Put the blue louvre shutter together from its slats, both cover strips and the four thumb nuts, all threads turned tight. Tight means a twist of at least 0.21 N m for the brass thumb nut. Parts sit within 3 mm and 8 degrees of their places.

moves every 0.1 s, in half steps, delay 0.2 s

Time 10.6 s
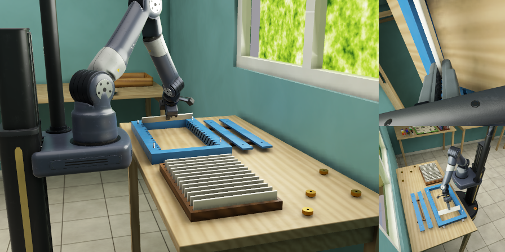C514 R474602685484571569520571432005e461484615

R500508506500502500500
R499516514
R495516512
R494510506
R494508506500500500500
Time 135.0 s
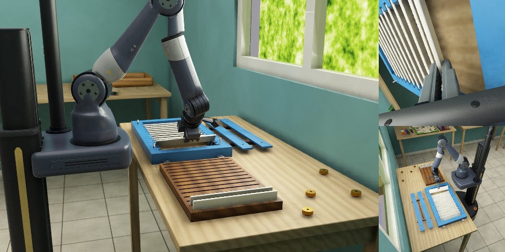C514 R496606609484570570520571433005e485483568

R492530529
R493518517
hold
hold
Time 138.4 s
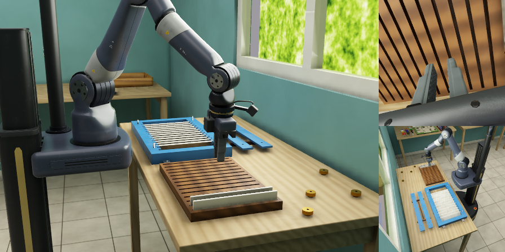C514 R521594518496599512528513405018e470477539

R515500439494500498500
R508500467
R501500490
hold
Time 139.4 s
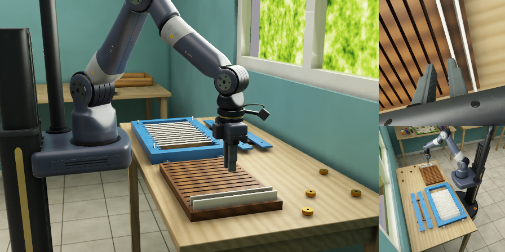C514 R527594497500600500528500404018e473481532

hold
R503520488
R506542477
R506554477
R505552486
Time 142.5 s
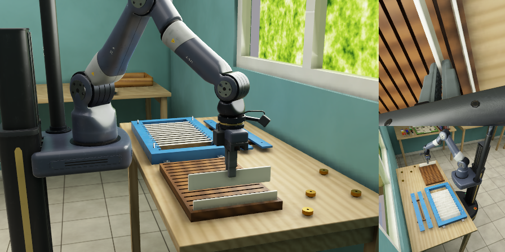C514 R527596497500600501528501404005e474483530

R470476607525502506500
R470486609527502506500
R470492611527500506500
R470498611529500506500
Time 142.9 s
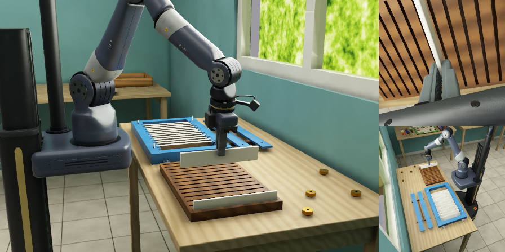C514 R521589518496599515527516405005e468476539

R470500609529500506500
R470504611527500506500
R470506611527500506500
R470510609529500506500
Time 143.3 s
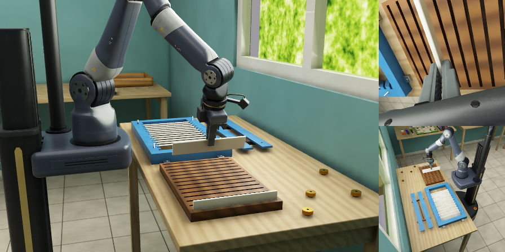C514 R515589539493594532526533409005e466473545

R470512607529502506500
R472514606527502508500
R472518606527500506500
R472522604527500506500
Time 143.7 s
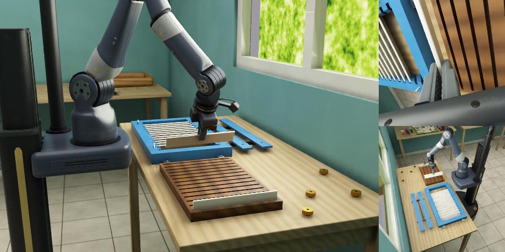C514 R508591565488585552523553418005e468472549

R474524600527500506500
R477528590520500504500
R480530576512502503500
R484530557506502502500
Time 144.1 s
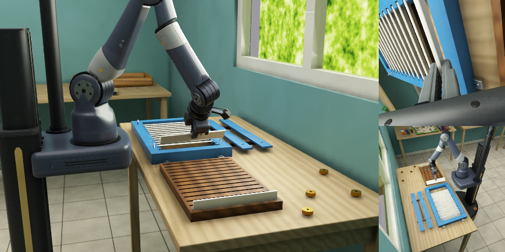C514 R502596587484573566521568430005e475476554

R491526539
R495514518
R496504504
hold
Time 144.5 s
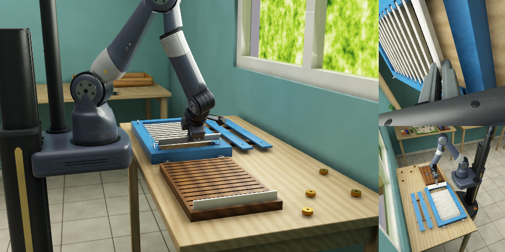C514 R500602598484570569519571432005e481480559

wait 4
R502500498
hold
hold
R498498500
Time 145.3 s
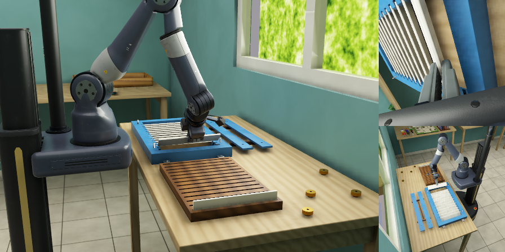C514 R500602598484570569519571432005e482481560

hold
R496504504
R495512514500500498500
R493516519
R493512513
R493508509
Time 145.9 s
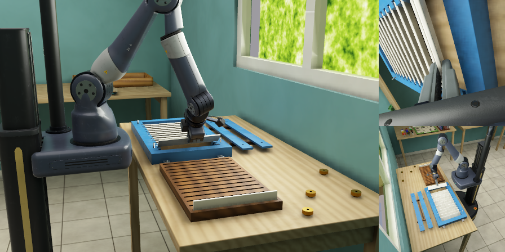C514 R499603600484571569520571432005e483481561

R495510508
R495516516500496502500
R494524525500494504500
R492530531498496504500
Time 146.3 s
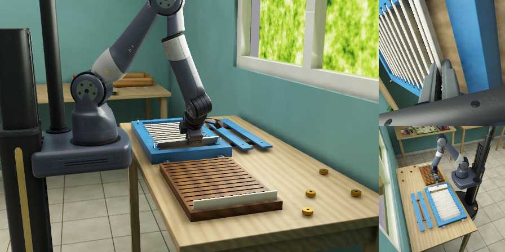C514 R498606602485571569520571432005e485483562

R492532531
R492524523
R495510510
hold
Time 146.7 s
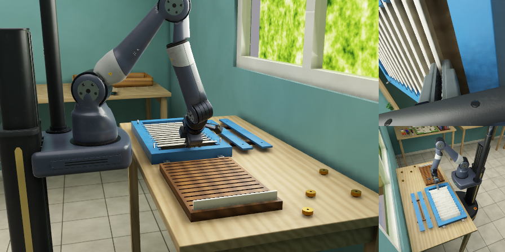C514 R497612609481571568520571432005e490488567

hold
R500498498500500500510
R500498498500500500509
hold
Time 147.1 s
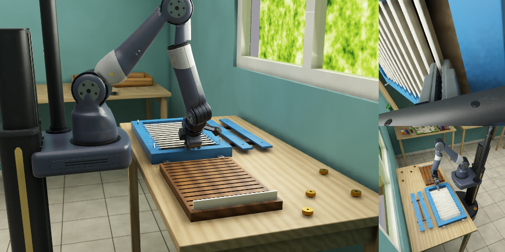C514 R496613610481571568520571432005e491489569

hold
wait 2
R503482484
R509466463500500500504
R514456443498498498500
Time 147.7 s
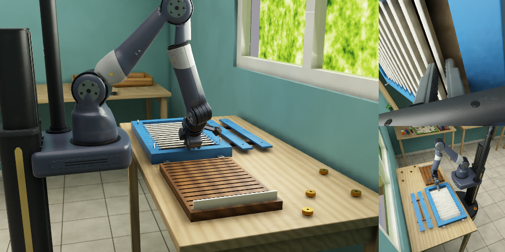C514 R496613610481571568520571432014e491489568

R519456428494498498500
R521462414486500497500
R525470404480500496500
R526476400479500494500
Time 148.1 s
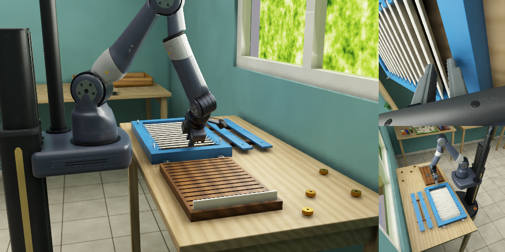C514 R500604596481573566521568430018e484483561

R528480396477500494500
R528484396477500494500
R526486396477500494500
R528486394477500494500
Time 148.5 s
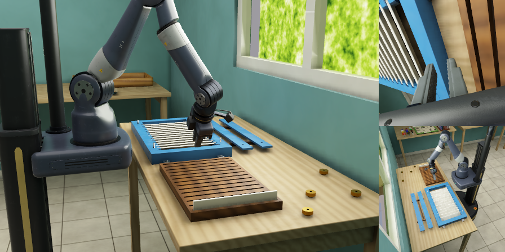C514 R506599575485583553523556420018e476477553

R528488396477500494500
R528490394477500494500
R528492396477500494500
R528492396477500494500
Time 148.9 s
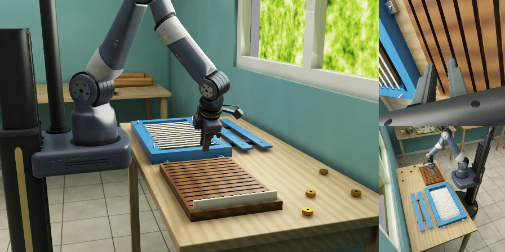C514 R512596552489591540525541412018e472475547

R528492396477498494500
R528494394477498494500
R528496394477500494500
R528496396477500494500
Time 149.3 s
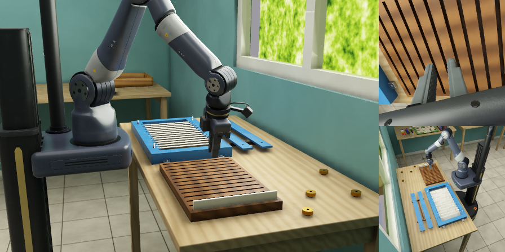C514 R518595529493597524528525407018e470476541

R528496396477500494500
R526496400477500494500
R525498406479500494500
R520500424488500497500
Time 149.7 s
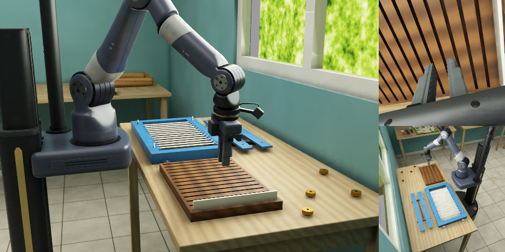C514 R525594506498600509528509404018e472479535

R515500441494500498500
R510500467
R501500490
hold
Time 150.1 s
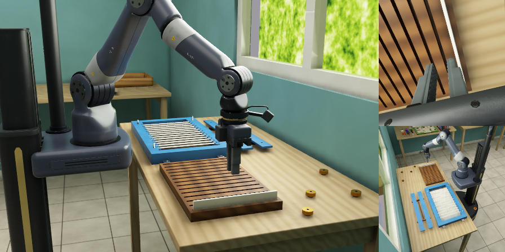C514 R529594492500600501528501404018e474483529

hold
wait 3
R498498504
hold
hold
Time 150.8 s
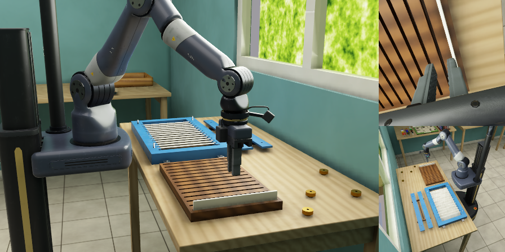C514 R529594490500600500528500404018e474484529

R500500500
hold
R502508494
R505526482
R506542475
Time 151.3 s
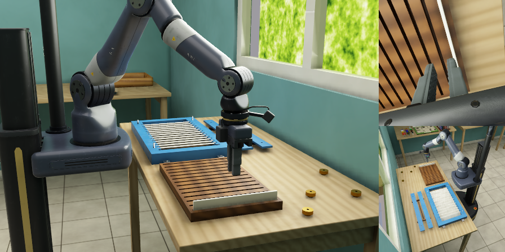C514 R529594491500600500528500404018e474484529

R504550480
R503548488
R500548496
R498538500
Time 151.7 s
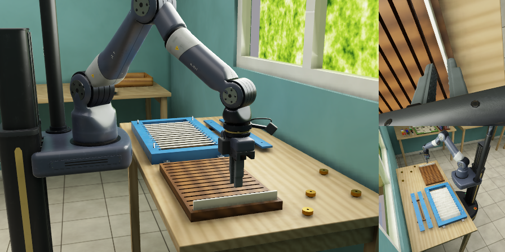C514 R530602486500600501528501404018e477490525

R498520502
R500506500
hold
R498500500
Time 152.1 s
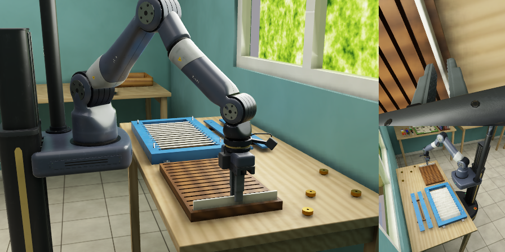C514 R531610486500600501528501404018e480494522

R498498502500500500482
R498498502
hold
hold
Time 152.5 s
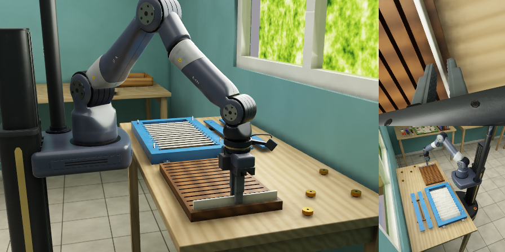C514 R531610486500600500528500404018e480494522

hold
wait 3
R498492500
R498482500
R500466500
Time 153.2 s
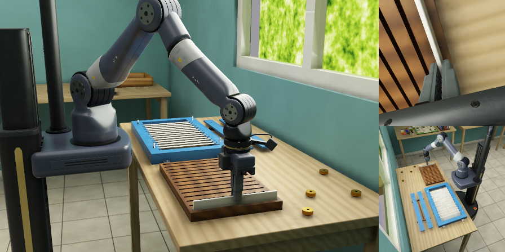C514 R531610486500600501528501404005e480494522

R498452504
R495438514
R490434533
R483438560506500502500
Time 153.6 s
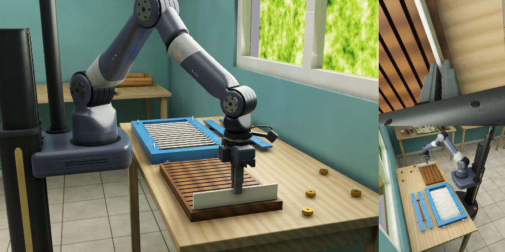C514 R531604486500600501528500404005e478491524

R476450584514500505500
R471466598520500504500
R470478607525502506500
R470486609527502506500
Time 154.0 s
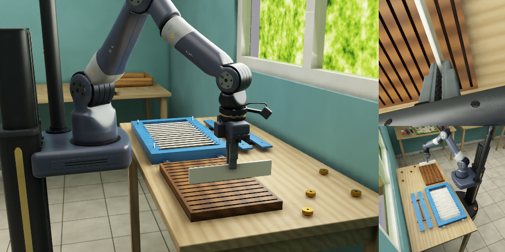C514 R527591498499600505528505404005e472481532

R470492609527500506500
R470498609527500506500
R470502611529500506500
R470504609529500506500
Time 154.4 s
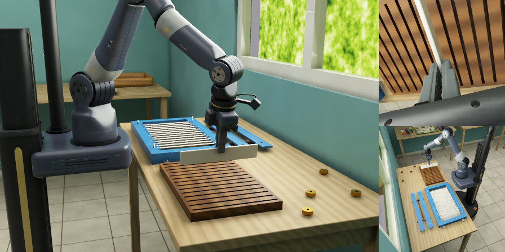C514 R521588520495597523527523406005e468475539

R468506609527500506500
R470510607527500506500
R472512606527500506500
R472516606527500506500
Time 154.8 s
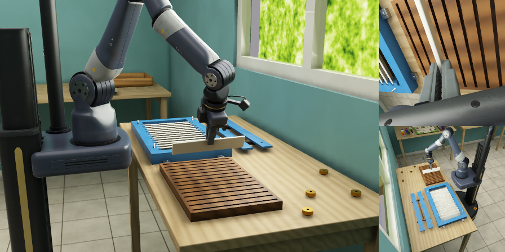C514 R515588541491592539526540412005e468473544

R472518604527500506500
R472522604527502506500
R474526600527502506500
R477528588520500504500
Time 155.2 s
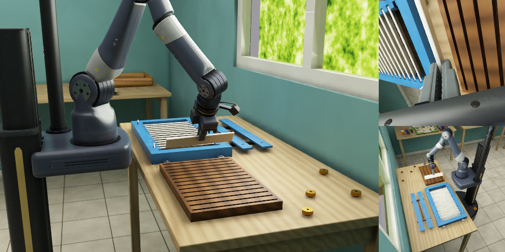C514 R508592567486581557523559423005e471475548

R481530572512500503500
R486528555
R489524537502500500500
R493514519
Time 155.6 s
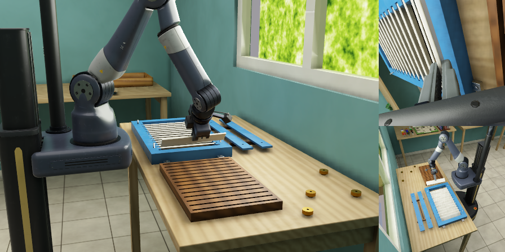C514 R503598586484571568520570432005e478479553

hold
hold
hold
hold
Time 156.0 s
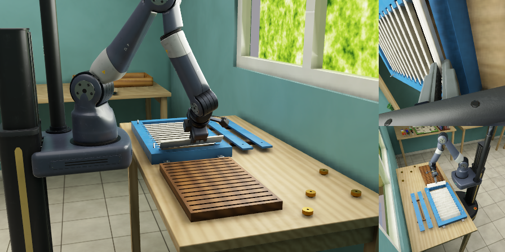C514 R502601591484571569520571432005e481481555

hold
hold
R500500498
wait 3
R495508508
R493516517500502500500
R493516517
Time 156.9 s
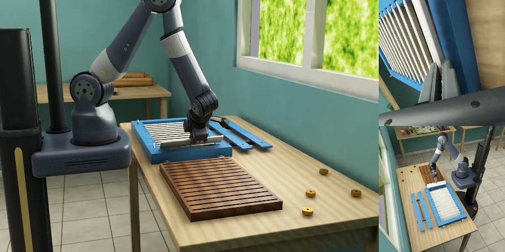C514 R502601591484571569520571432005e481481555

R493510511
R495510508
R495512510500498502500
R497512512500496504500
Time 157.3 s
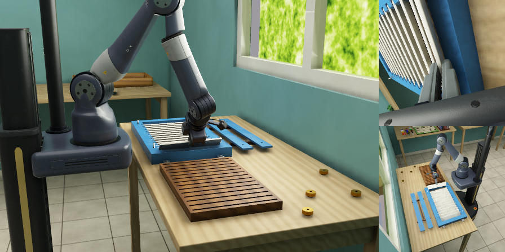C514 R501604594485571569520571432005e483483556

R497512514498494506500
R499508510
hold
hold
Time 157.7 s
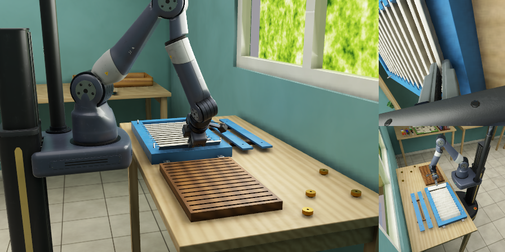C514 R500607597480570568520571432005e486485558

hold
R498500498500500500510
R498500498500500500508
hold
R500502496
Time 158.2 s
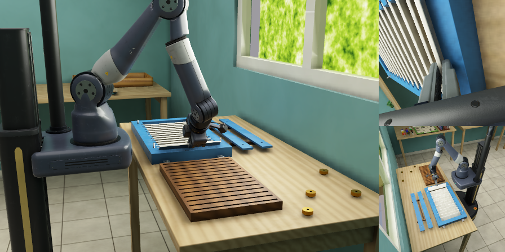C514 R500607597480570568519571433007e487485559

hold
hold
R505490484
R510476475498498498540
R522464500496490494540
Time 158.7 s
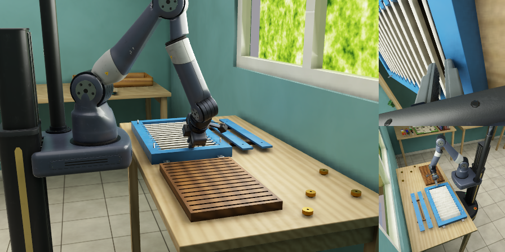C514 R500607597480570569519572433011e487485559

R533464536493478488540
R537474563491464483532
R538486575488456477500
R536492579486454475500
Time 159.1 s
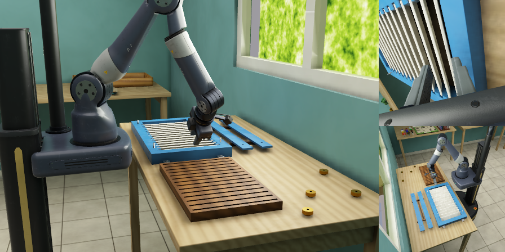C514 R505601598478573565528569433035e483481561

R534494580486452475500
R534496582486452475500
R536496581488452475500
R536498581488452473500
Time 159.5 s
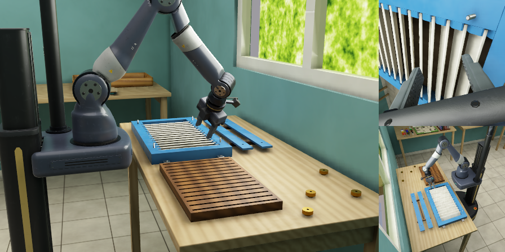C514 R512599612472582551557557440058e481481576

R536500579488452473500
R536502581486452475500
R538502579486454475500
R536502579488452475500
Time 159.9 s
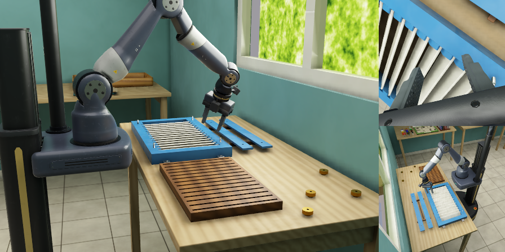C514 R521598633474592529587535465058e481485591

R538504581488452475500
R538506581486454475500
R536508575488456475500
R533508566490460479500
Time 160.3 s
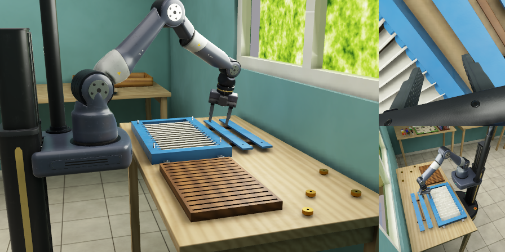C514 R528599648483598514598518493058e482492605

R526508550493468483500
R514504527495482488500
R503500508
hold
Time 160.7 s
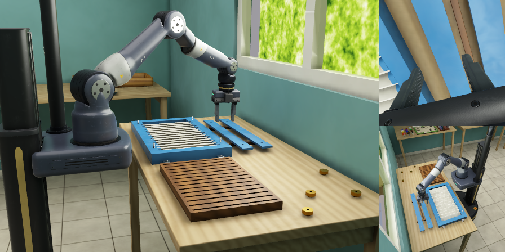C514 R537601665498600501597502526058e482502616

hold
R500498498
R500502498
R500518496
R498536494500500502500
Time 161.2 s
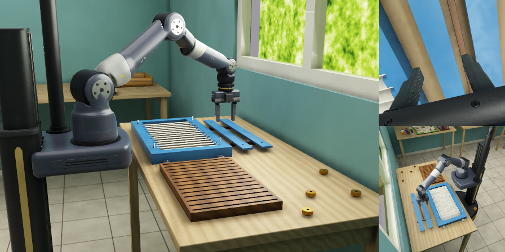C514 R537602667500600500596500528058e482503617

R498544494
R500542496
R498538496
R498532496
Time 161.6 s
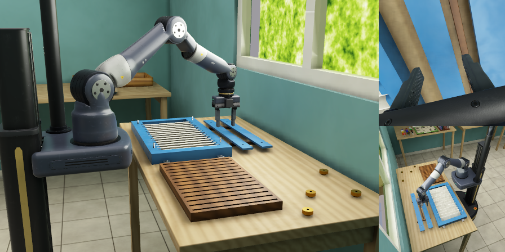C514 R537607666499600500596501528058e483506618

R498518496
R500506498
R500500498
R500500498500500500476
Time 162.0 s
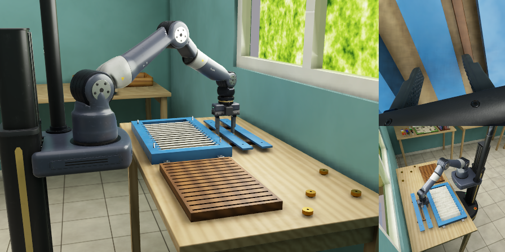C514 R537616666499600500596501528058e485510619

hold
hold
hold
hold
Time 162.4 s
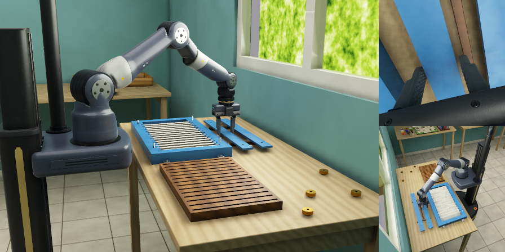C514 R537616666499600500596501528046e485510619

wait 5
R498496496
hold
hold
hold
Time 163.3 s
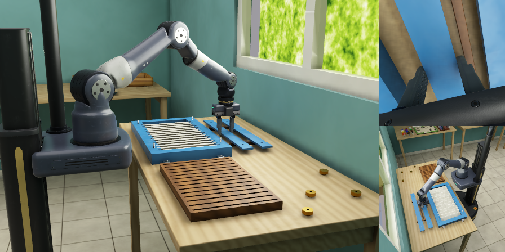C514 R537616666499600500596501528043e485510619

R500486498
R496470496
R483452493
R467444488
R440444483
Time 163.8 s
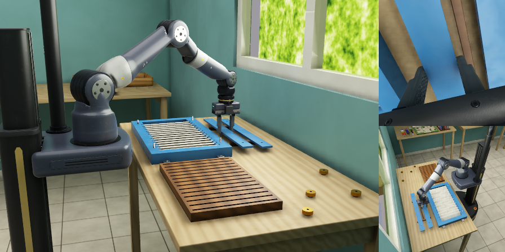C514 R537613665499600500596501528043e484508618

R416452476
R402462471
R397474468
R395484468
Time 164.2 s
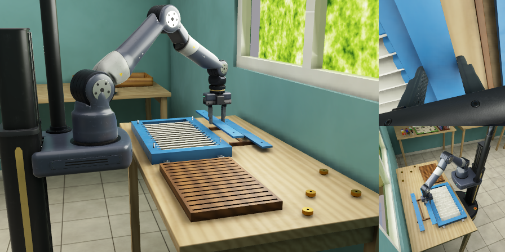C514 R525602662500600500596500528043e476494615

R393488468
R393490466
R393494468
R393498468
